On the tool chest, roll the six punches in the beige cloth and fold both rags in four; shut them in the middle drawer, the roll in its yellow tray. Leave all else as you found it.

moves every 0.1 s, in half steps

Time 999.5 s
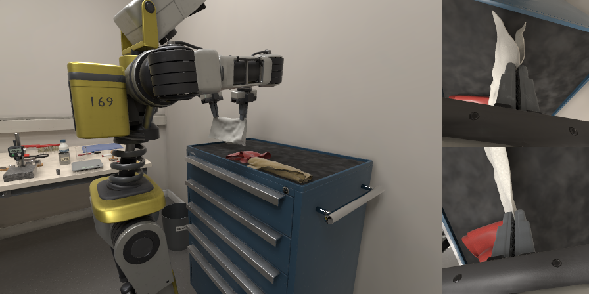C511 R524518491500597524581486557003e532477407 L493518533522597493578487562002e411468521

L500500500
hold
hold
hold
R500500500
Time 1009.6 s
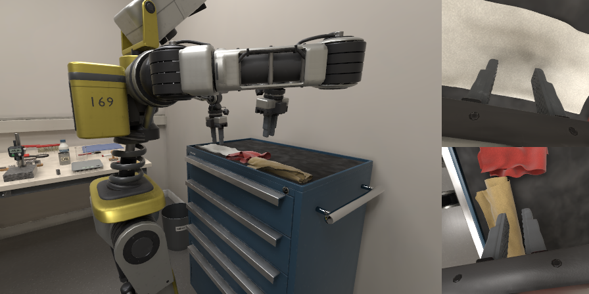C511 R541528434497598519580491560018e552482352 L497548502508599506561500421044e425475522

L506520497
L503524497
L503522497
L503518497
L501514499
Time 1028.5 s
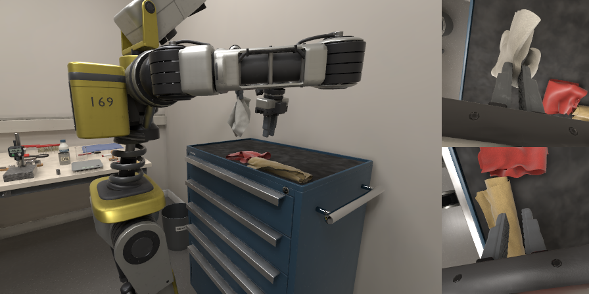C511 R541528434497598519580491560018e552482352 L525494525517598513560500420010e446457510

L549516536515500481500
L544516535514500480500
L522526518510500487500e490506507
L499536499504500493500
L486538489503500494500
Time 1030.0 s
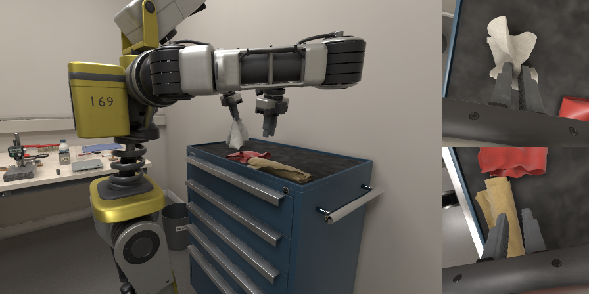C511 R541528434497598519580491560018e552482352 L519520520530593522560500420010e432466519

L476532482
L477532481
L476532479
L474532481
L474530481
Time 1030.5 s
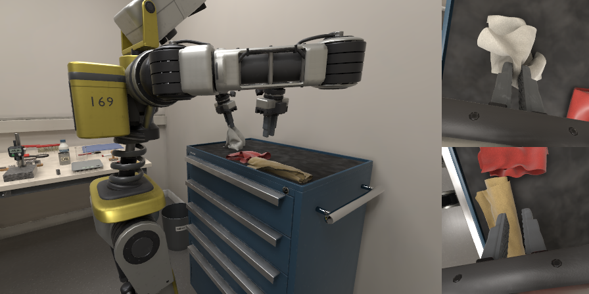C511 R541528434497598519580491560018e552482352 L512529515530593522560500420010e427469521

L474530481e482506505
L474532481e486504503
L474530481
L474530481
L473532479
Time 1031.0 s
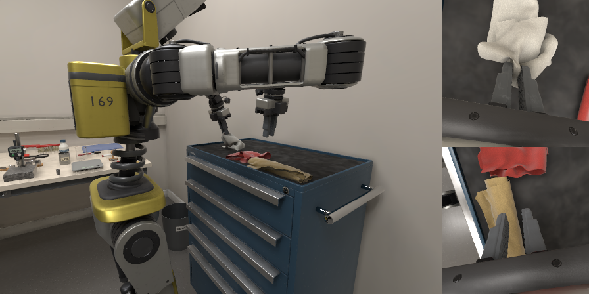C511 R541528434497598519580491560018e552482352 L505537509530593522560500420010e423471522

L473532479
L474530478
L473530479
L471530478499500501500
L471530478497500503500
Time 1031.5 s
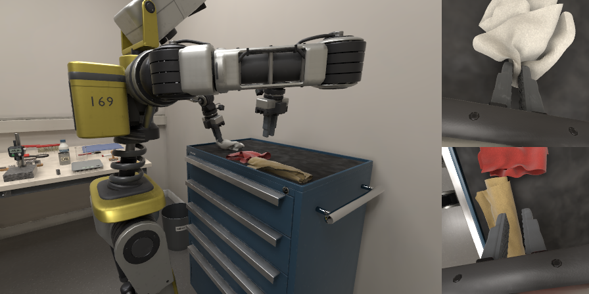C511 R541528434497598519580491560018e552482352 L497546503529593522560500420010e420475523

L471530478497500503500
L473530479497500503500
L483518486497500503500
L494506494
hold
hold
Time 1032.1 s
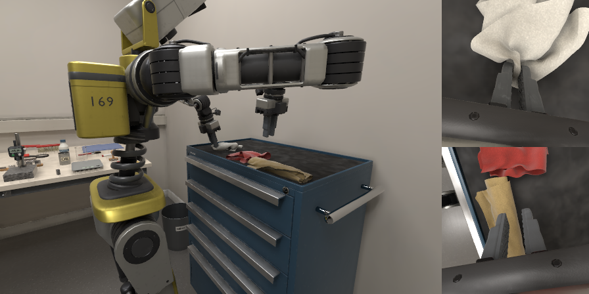C511 R541528434497598519580491560018e552482352 L493551500527594520560500420010e418477523

L500498500500500500520
L499496499
L497490497
L496486496
L493480496497500503500
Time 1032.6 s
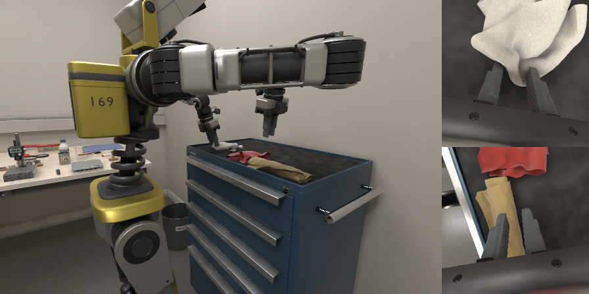C511 R541528434497598519580491560018e552482352 L492549499527594520560500420030e418476523

L493476496494500509500
L493474496493500510500e501476496
L493474496492498509500e497482497
L490476504490488504500e487494499
L489480517487476502500e477498500
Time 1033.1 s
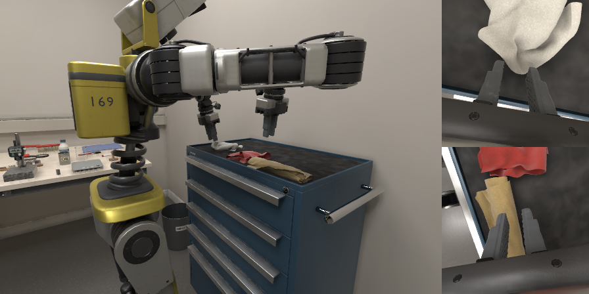C511 R542528434497598519580491560018e552482352 L490542499520597514563498422030e416473523

L489480523487470499500
L489480523487470499500
L490482521487468499500
L490482521486468497500
L492482523486470497500
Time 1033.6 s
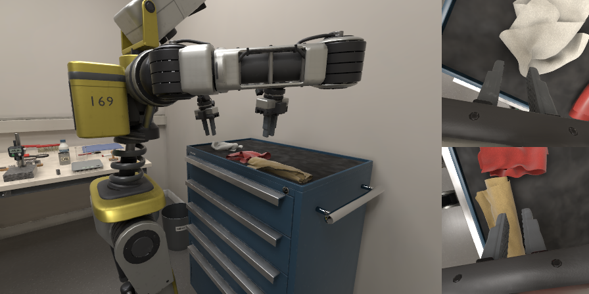C511 R541528434497598519580491560018e552482352 L487537505519598507582488444030e409473522

L491482524486470500500
L489480523486470500500
L490480521486470497500
L490480521486470497500
L490482521487472499500
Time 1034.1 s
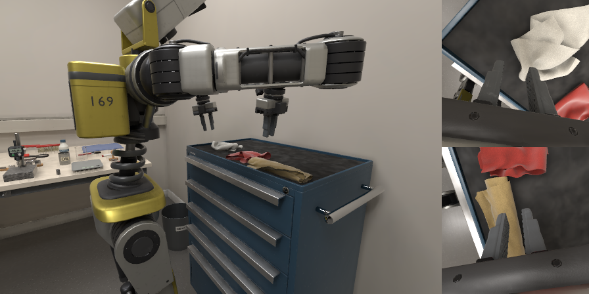C511 R541528434497598519580491560018e552482352 L484532511519598499594481472030e403475522

L495490514492482500500
hold
hold
hold
L524506481503516503470
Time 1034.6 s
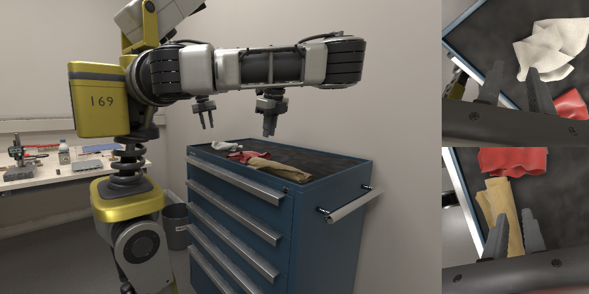C511 R541528434497598519580491560018e552482352 L484530512519598497596481479029e401475522

L549512464504532504500e568478504
L561514456504538507500
R501500499 L560514458503538506500
L557514458503536506500
L557514458504536504500
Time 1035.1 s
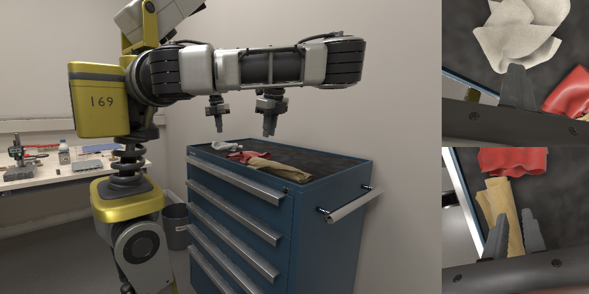C511 R541528434497598519580491560018e552482352 L500534501512599495584487447000e422471522

L559514457504538504500
L556516459503536506500
L543526472501526504500
L532536484499518501500e542510488
L525542488499514501500
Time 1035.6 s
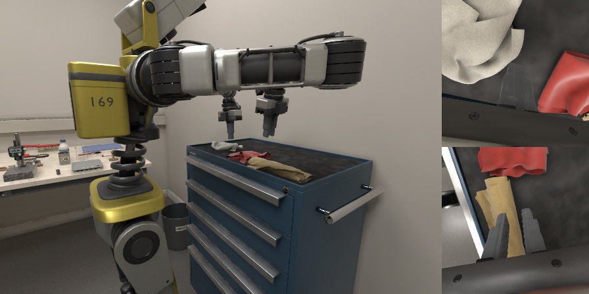C511 R541528434497598519580491560018e552482352 L512541493507600494567491427000e440472518

L524542490500512500500
L525542488500512500500
L524538490499510501500
L514524494500506500500
hold
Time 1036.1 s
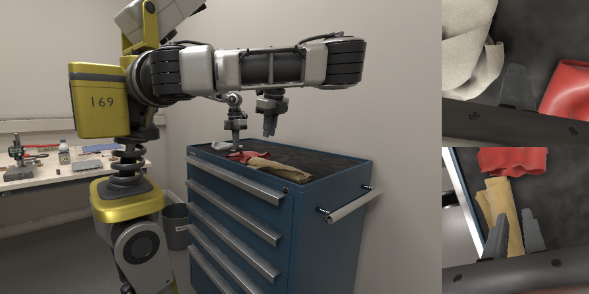C511 R542528434497598519580491560018e552482352 L517550490505600493561491421000e448477515

hold
hold
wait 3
L501498501
hold
hold
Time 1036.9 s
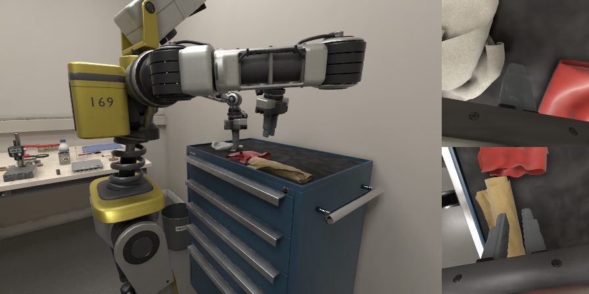C511 R541528434497598519580491560018e552482352 L517550491505600493561491421000e448477515

hold
L500508500
L500514503
L499518504
L497518506
L494512509
